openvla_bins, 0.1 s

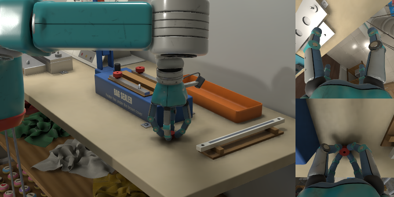R 51 79 1143, 2 93 35, -19 35 -92, 21, tips 0 -18 123, 17 0 123, 0 17 123, -18 0 122. L -416 -235 1508, 2 94 35, 63 26 -73, 126, tips 0 73 123, 73 0 123, 0 -73 123, -73 0 123. Camera 495, -2 -94 -35

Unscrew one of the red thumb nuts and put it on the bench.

128 128 128 128 128 128 14 128 126 129 131 129 129 128 131 129 126 129 129 128 128 128 128 128 128 255 128 128 128 128 128 128 128 128 128 128 128 128
